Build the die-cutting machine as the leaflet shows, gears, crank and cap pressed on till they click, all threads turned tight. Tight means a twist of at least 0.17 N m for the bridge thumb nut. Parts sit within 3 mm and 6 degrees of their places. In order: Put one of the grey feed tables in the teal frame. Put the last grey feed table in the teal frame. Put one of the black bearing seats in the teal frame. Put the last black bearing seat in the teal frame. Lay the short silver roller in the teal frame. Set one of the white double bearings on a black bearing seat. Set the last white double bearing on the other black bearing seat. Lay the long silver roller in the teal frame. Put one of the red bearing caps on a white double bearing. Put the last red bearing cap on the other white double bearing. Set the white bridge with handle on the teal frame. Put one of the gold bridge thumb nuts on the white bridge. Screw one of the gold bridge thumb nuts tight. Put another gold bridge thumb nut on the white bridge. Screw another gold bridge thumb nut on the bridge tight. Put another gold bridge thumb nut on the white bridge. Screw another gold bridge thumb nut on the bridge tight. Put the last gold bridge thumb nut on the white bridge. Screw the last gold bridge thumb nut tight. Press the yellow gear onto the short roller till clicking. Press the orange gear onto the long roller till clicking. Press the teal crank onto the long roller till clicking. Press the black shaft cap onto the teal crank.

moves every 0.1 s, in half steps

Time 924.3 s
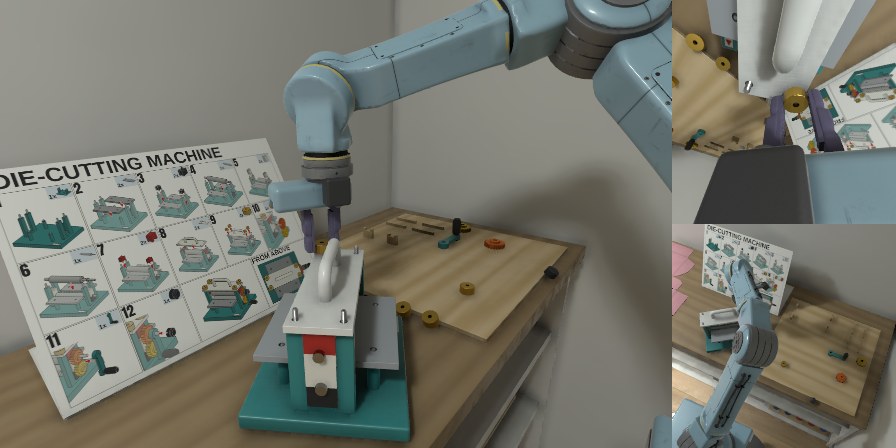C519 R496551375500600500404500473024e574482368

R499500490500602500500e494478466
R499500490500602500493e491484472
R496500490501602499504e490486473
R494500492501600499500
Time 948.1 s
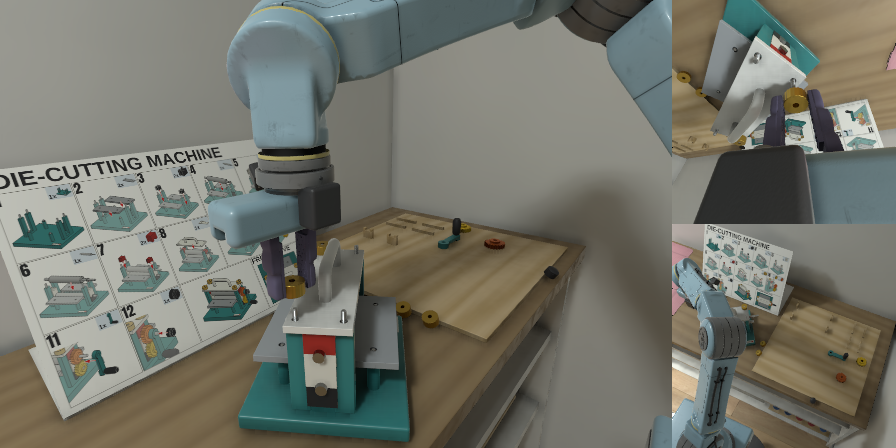C519 R489545334500600500426500433024e567475352

R501510501
R500510500
R501512499
R501510499
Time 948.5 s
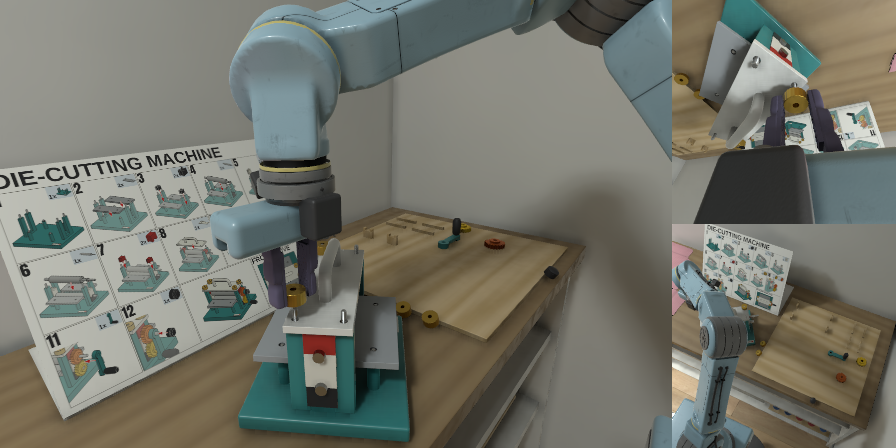C519 R490547334500600500426500433024e567476353

R500508500
R499508501
R500506500
R500504500
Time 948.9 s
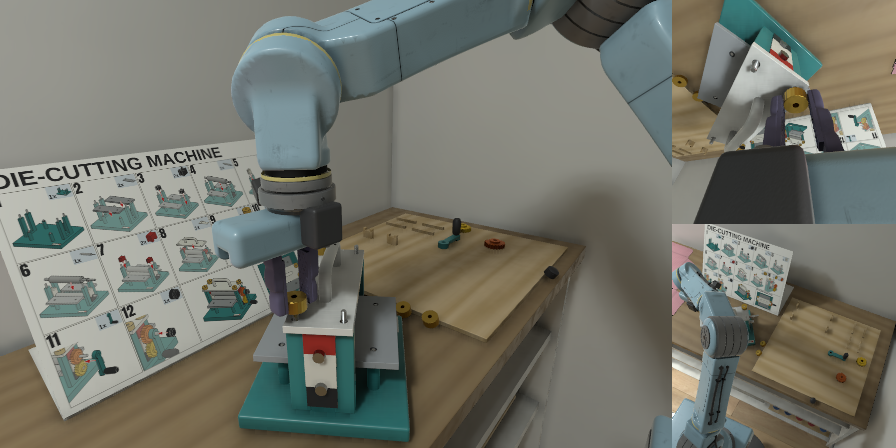C519 R490549334500600500426500433024e566476353

R500504500
R500506500
R501506499
R500504500
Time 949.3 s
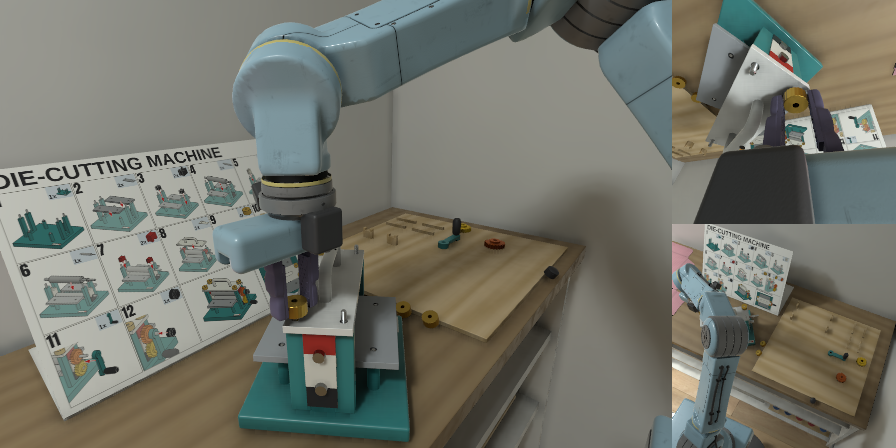C519 R490550334500600500426500433024e566477354

R500504500
R500506500
R500506500
R500500500
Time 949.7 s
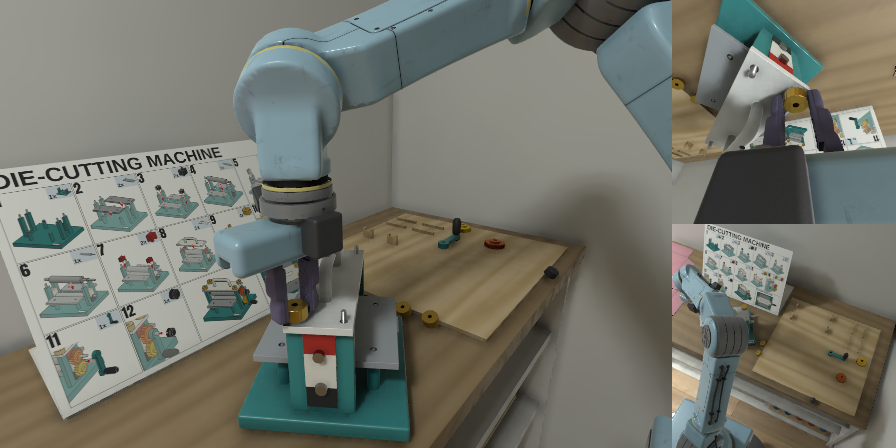C519 R490551334500600500426500433024e566477354

hold
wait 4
R501500499499528499500
R503500494499558499500
R503500491500580500500
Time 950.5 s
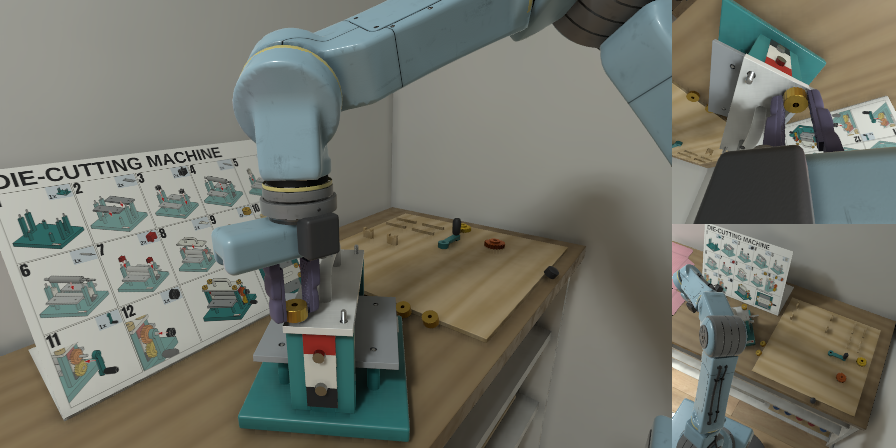C519 R490551334500600499413500450024e566476352

R501500490501594499500
R499500490501600499500
R499500490501602499500
R496500490501606499500
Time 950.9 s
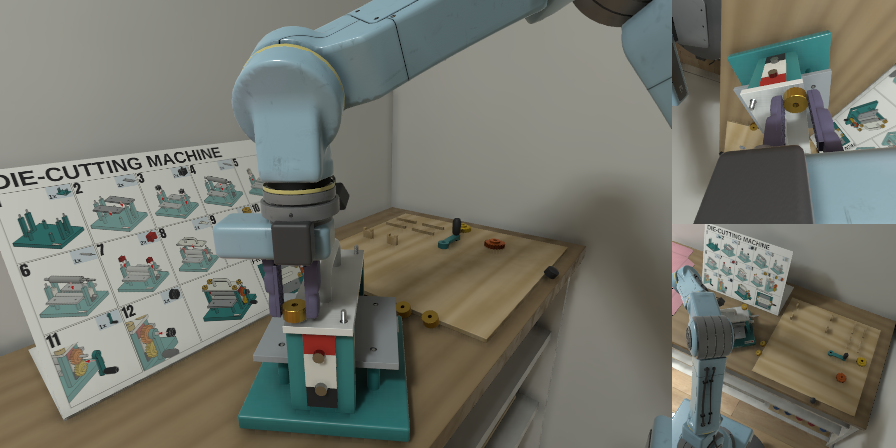C519 R490551332500600499403500522024e566472344

R494500492501608499500e494494475
R490500493501608499500
R490500496500606500500
R489500497500606500500
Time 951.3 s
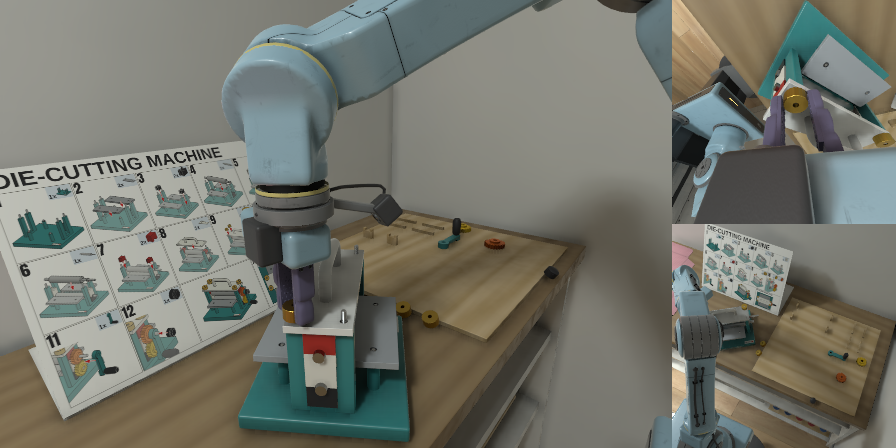C519 R489551330500600499450501587024e565471338

R489500500501606499500
R487500502501606499500
R487500504501606499500
R490500507500606500500
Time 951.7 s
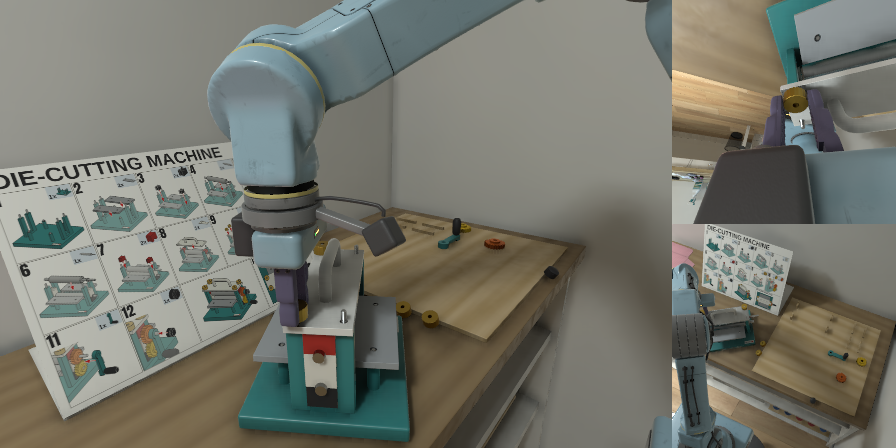C519 R487551329500600499529501596024e562470333

R490500510500606500500
R492500511501606499500
R493500513501606499500
R496500513501608499500e493500490
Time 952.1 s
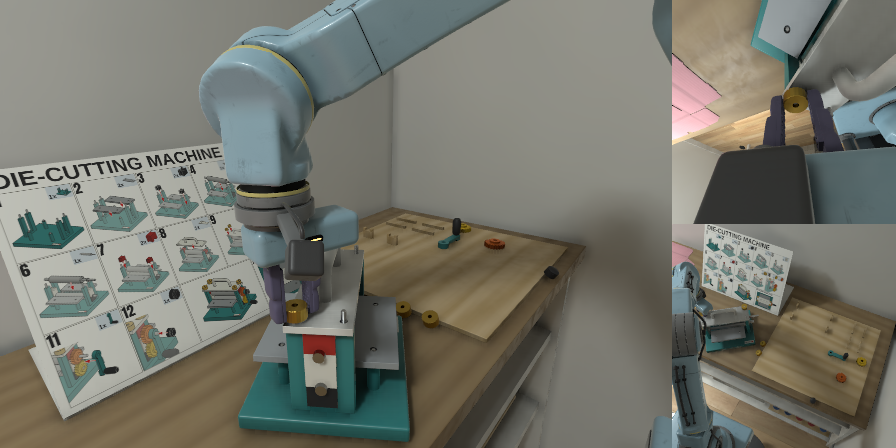C519 R485551331500600499589500545024e561470328

R500500514501606499500
R500500514501606499500
R503500514500606497500
R507500513500606497500
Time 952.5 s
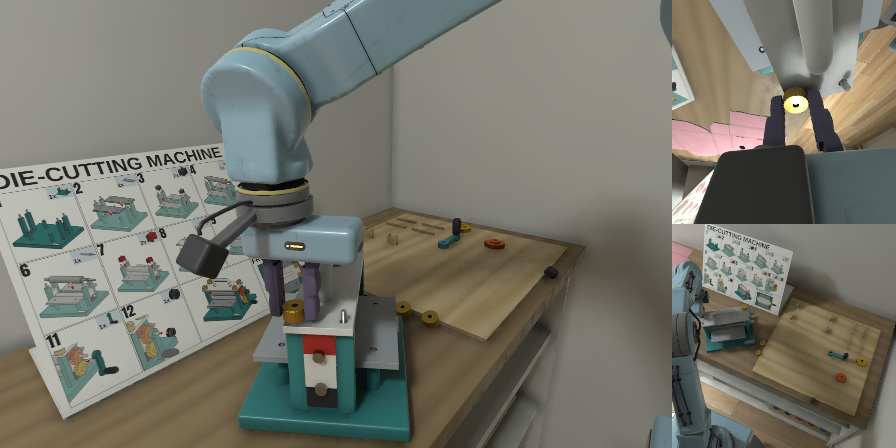C519 R485551333500600499594500465024e560470325

R509500511501606499500
R509500508501606499500
R509500506500604500500
R507500504500592500504
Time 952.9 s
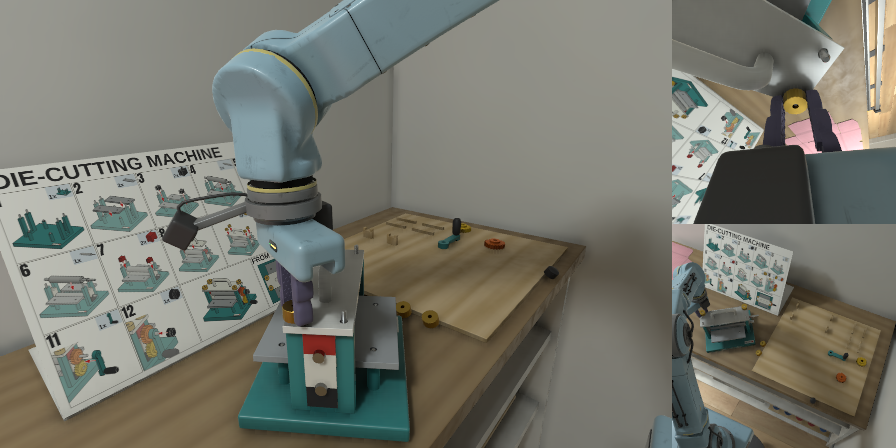C519 R487551335500600499539499408023e560469321

R506500503500574500510
R501500504500528500507
R494500506500472500500
R490502501500430500500
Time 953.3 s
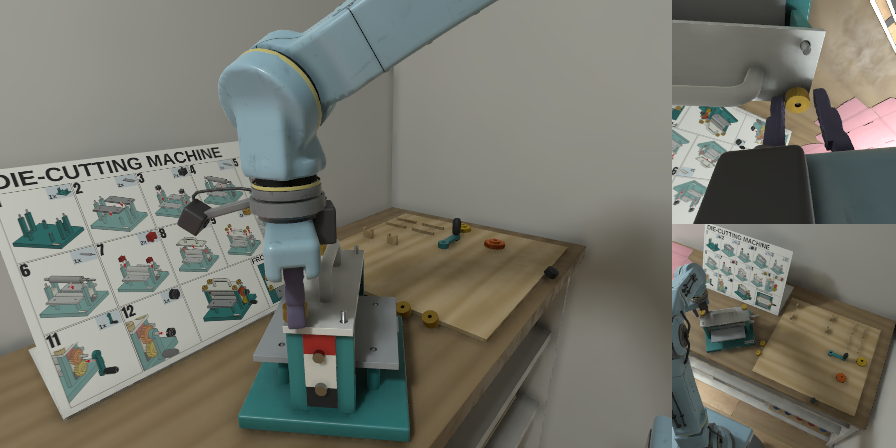C519 R487551336500600499519499402030e560469320

R489502497500406500500
R489500494500396500500e497506525
R491500492500394500500
R493500490500392500500
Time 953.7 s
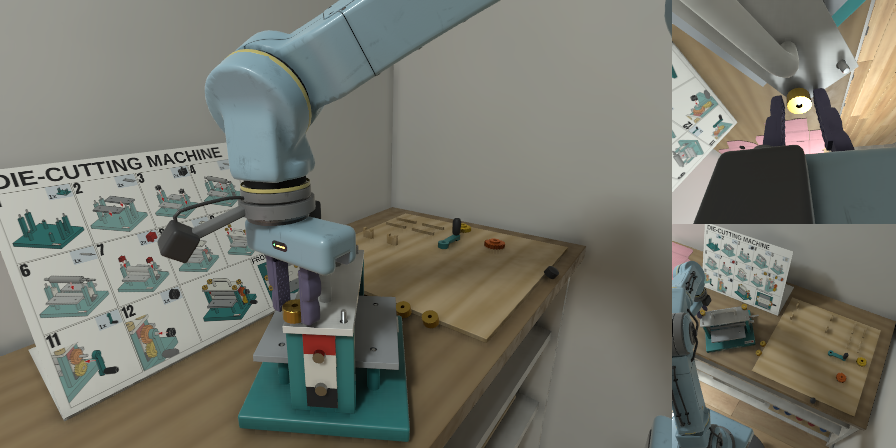C519 R485551335500600499582500443030e559470324

R494500486499392501500
R497500486499390501500
R501500487500390500500
R503500486500390500500
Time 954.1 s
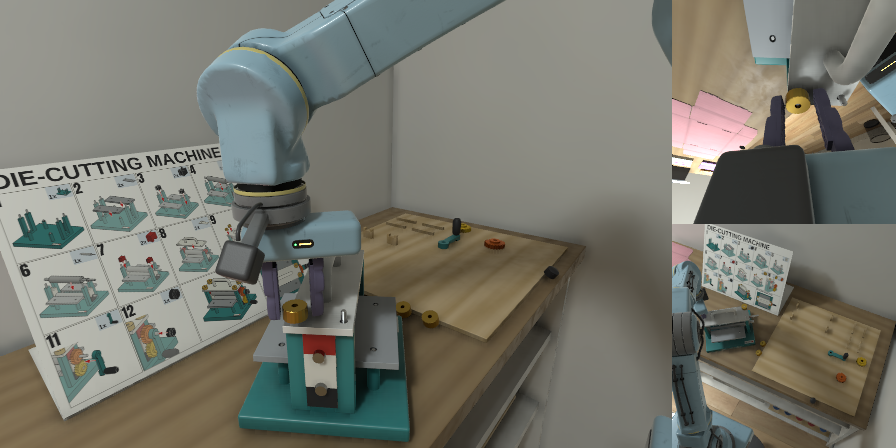C519 R484551332500600499597500523030e560470328

R506500489500392500500
R508500489500392500500
R511500491499394501500
R511500494499394501500e512500525
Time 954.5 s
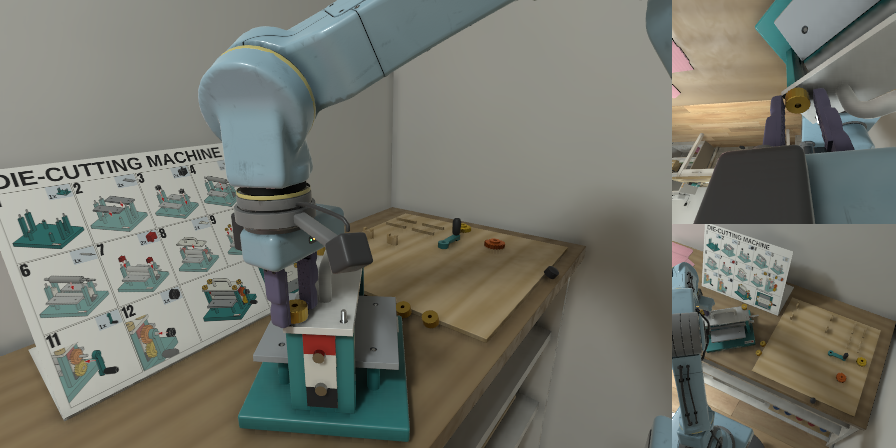C519 R486551329500600499549501587030e561470331

R511498497500394500500e513500527
R513500498500394500500
R514500500499394501500
R513500504499394501500
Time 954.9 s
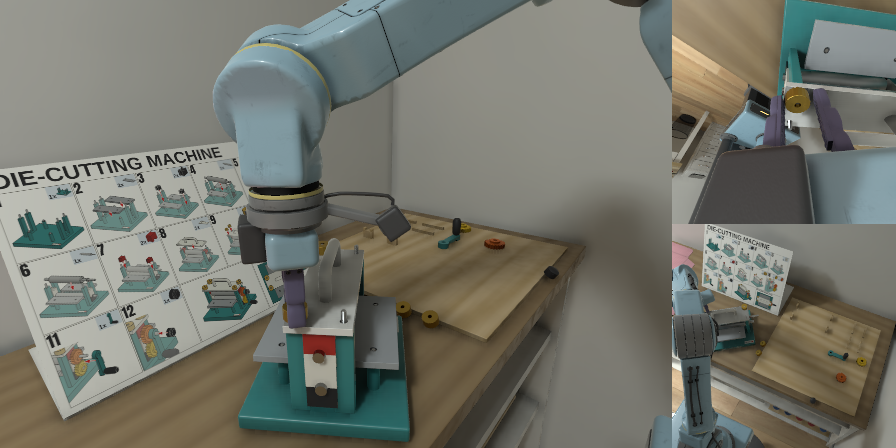C519 R488551329501600499480501598030e564470337

R511500506499394501500
R509500508499398501500
R509500511501398501500
R506500511501398501500e506510534
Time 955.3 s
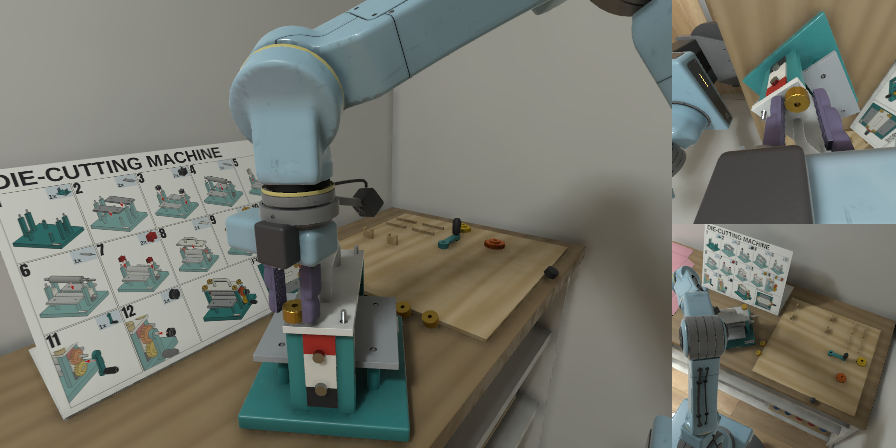C519 R491551331500600500411501545030e566471342

R503500511499400501500
R500502514497398500500
R499500513500398500500
R496500510500406500500
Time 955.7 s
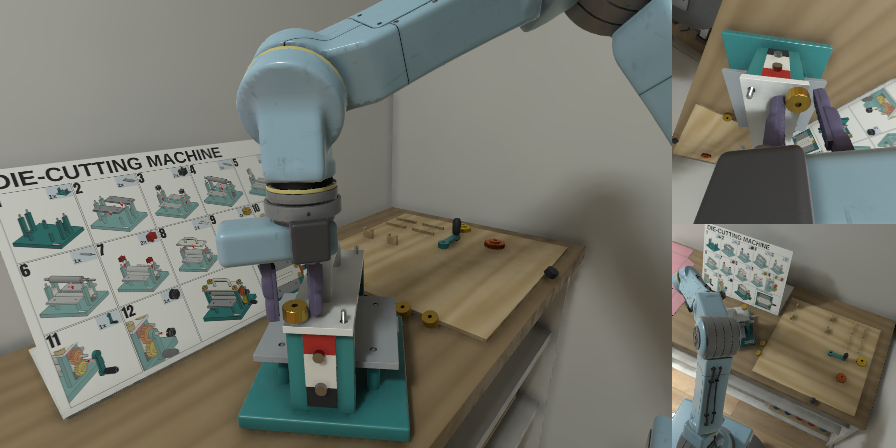C519 R491551333500600499405500470030e566474350

R493500507499422501500
R493500504499444501500
R497500500500474500500
hold
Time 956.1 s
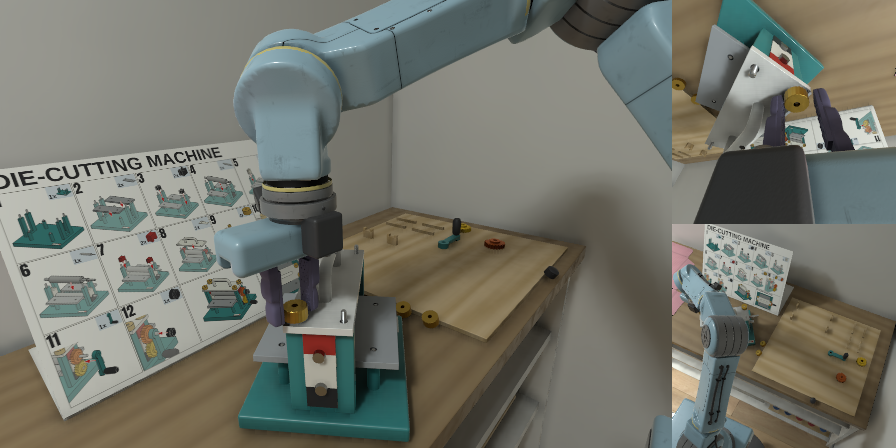C519 R490551334500600499426500433030e566477354

hold
hold
R501500499500528500489
R501500496500558500500
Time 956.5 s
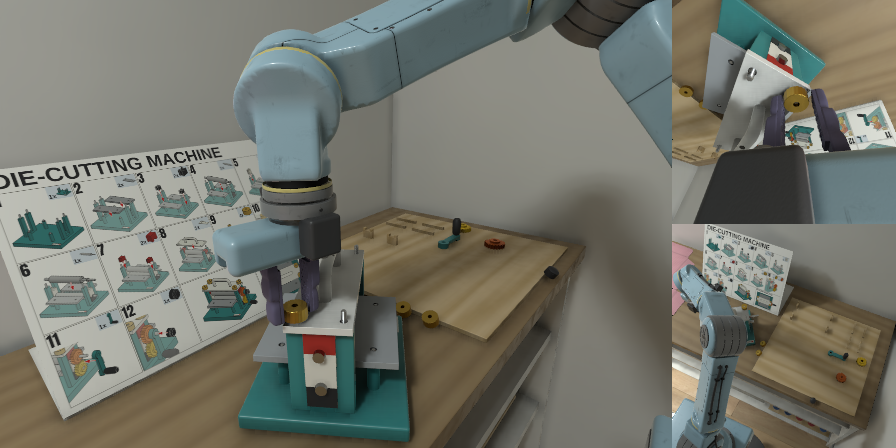C519 R490551334500600499417500444025e566476353

R503500491500578500500
R503500489500594500500e501488473
R500500489501602499500e498490473
R499500490500600497493
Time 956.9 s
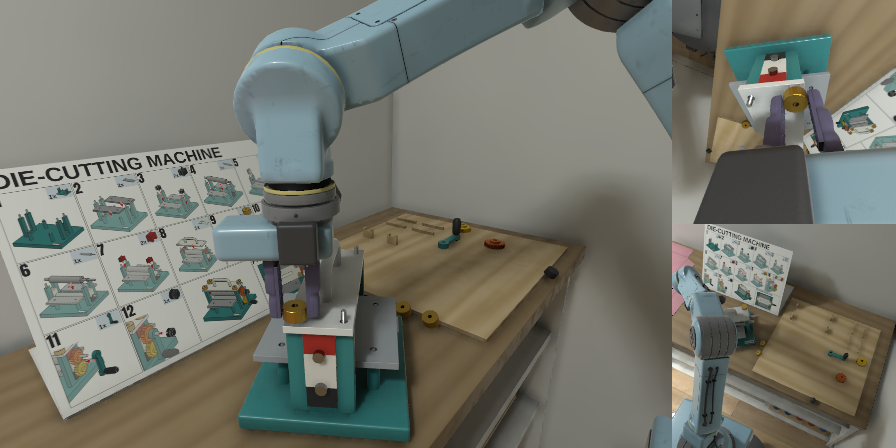C519 R490551332500600499401500513024e566473347

R496500490500602500504
R493500490500604500500
R491500492501606499500
R490500493501606499500
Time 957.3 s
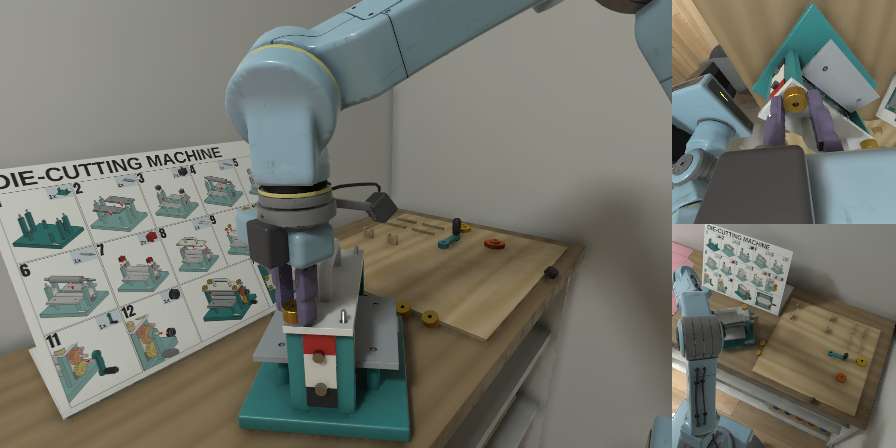C519 R489551330500600499439501580024e565471340

R487500496500608500500
R487500499500608500500
R487500502501606499500
R487500504501606499500
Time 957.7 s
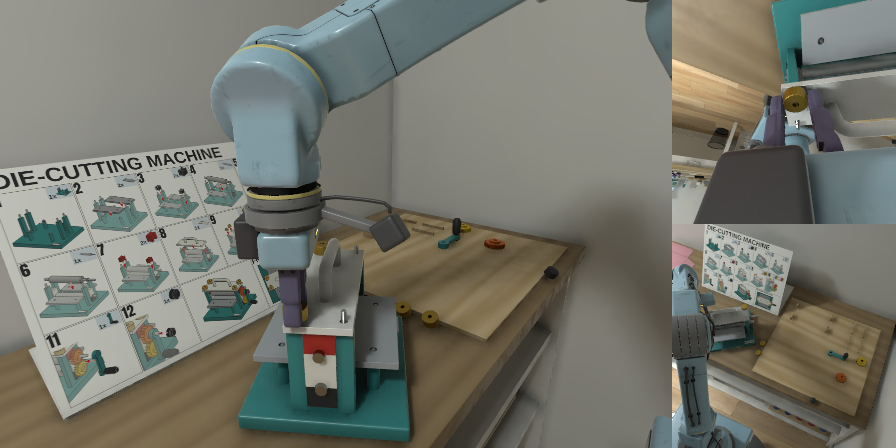C519 R487551329500600499517501599024e563470334

R487500507500606500500e490502487
R489500509500606500500e491502489
R490500510501606499500e490500485
R493500513501606499500
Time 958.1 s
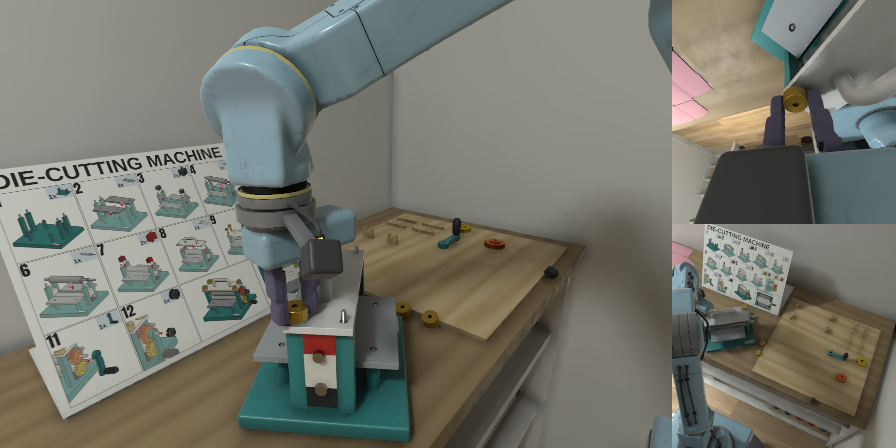C519 R485551330500600499583500555024e561470330

R494502514501606499500
R497502514501606499500
R500502514501606499500
R503502514501606499500
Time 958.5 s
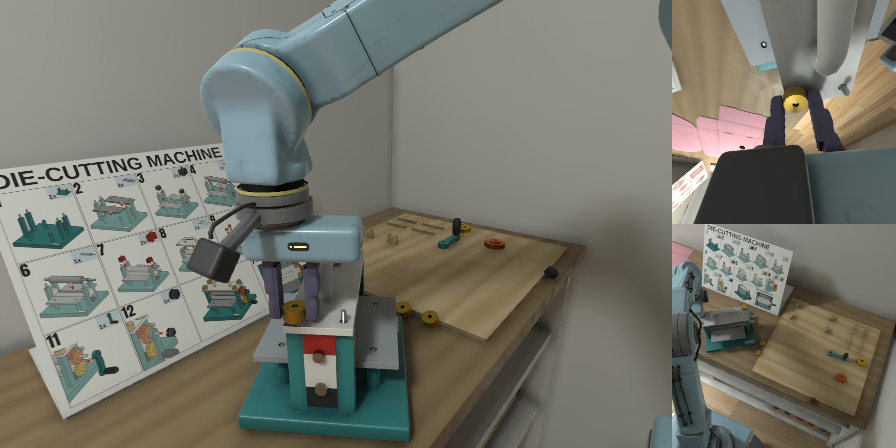C519 R484551332500600499597500477024e560470326

R506502514500606497500
R507502513500606497500
R510502510501606499500
R511502508501606499500
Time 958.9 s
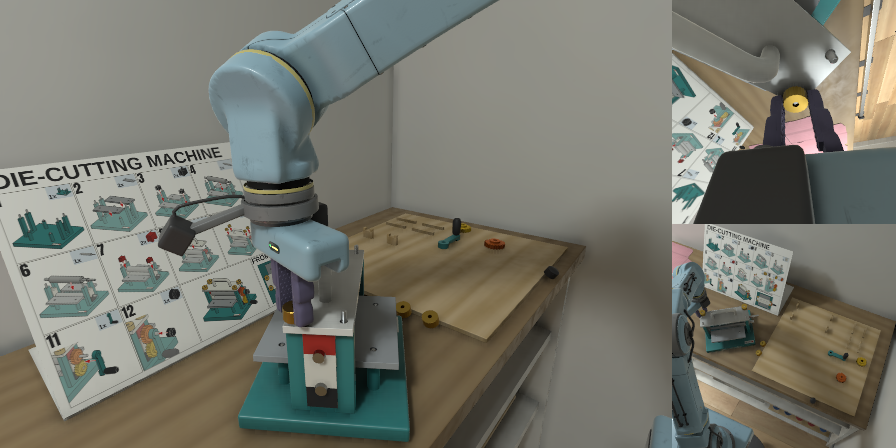C519 R486551334500600499550499414024e560469322

R511502506500596497500
R510502504500576497510
R506500503500534500506
R499500501500478500500e502502513
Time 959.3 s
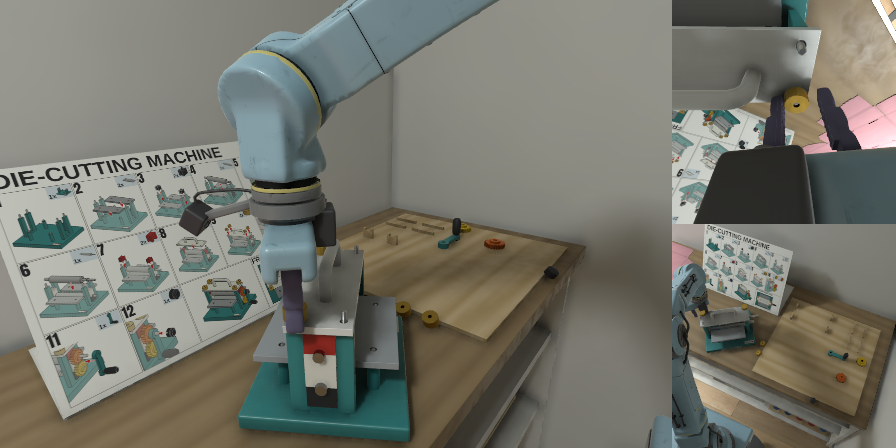C519 R487551335500600499510499400033e560469319

R493500501500434500500
R489502500500406500500
R487500496500394500500
R490500493500394500500
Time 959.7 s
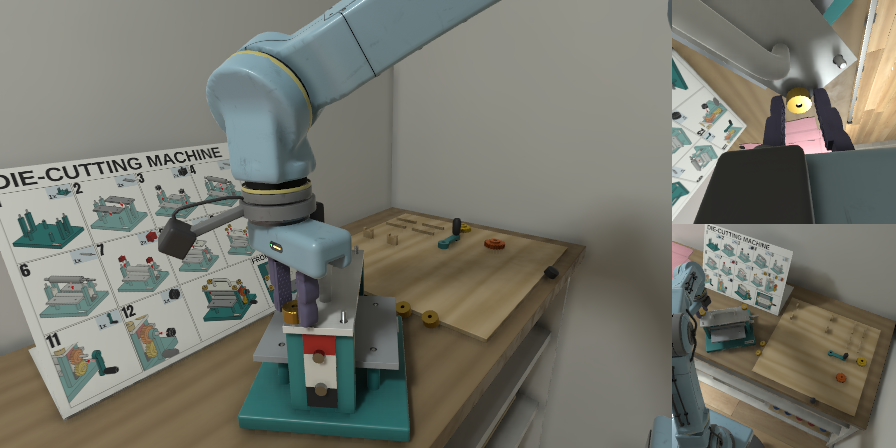C519 R485551335500600500574500433030e559470323

R493500490499394501500
R496500487499392501500
R497500486500390500500
R500500486500390500500
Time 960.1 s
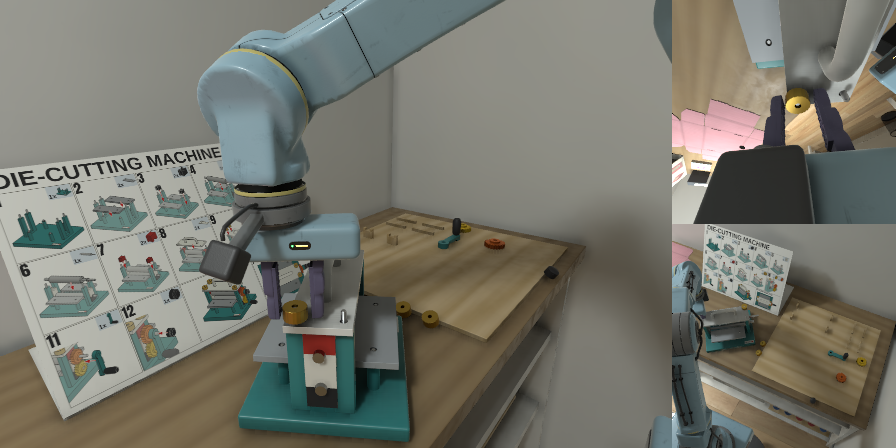C519 R484551332500600499600500510030e559470327

R501500487500390500500
R506500489500390500500
R508500489499392501500e510500524
R511500491499394501500e512500525
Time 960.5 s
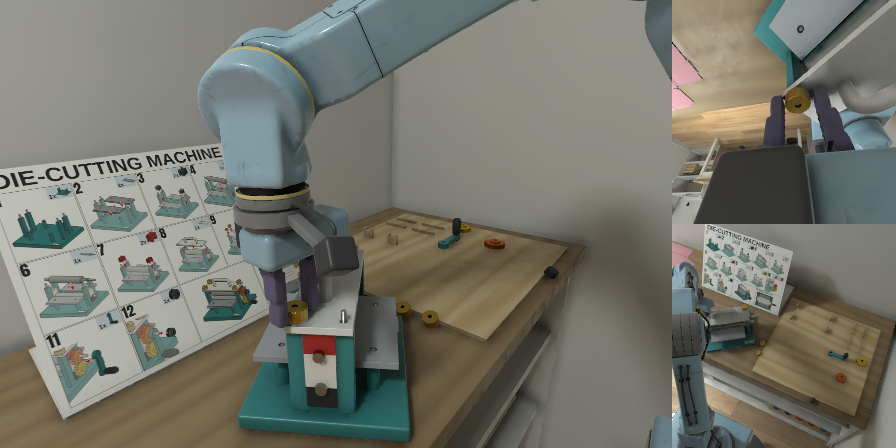C519 R485551329500600499559501580030e561471331

R511500494500396500500e510500521
R511500494500394500500
R513500498499394501500
R513500501499392501500
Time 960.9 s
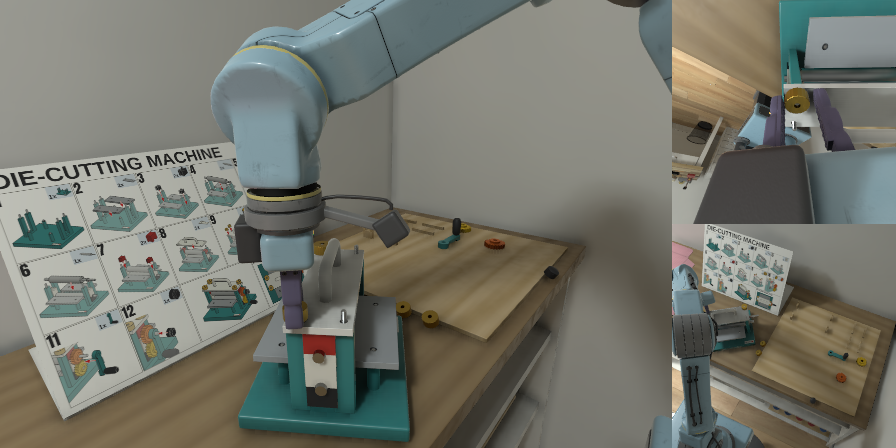C519 R488551329500600499482501598030e563471336

R513500504500394503500
R511500506499396501500
R511500508500396500500
R509500511501398501500
